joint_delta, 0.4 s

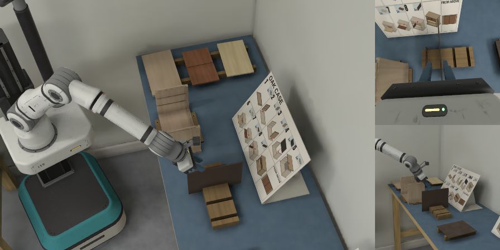R joints -32 37 78 33 42 -60, 631 448 192, 18 54 -82, 95 -32 0, 28. Torso joints 449. Base. Camera 1409 -20 1680, -52 28 -81, 53 85 -4

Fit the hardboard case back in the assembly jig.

R503519480501499498500 B500500500
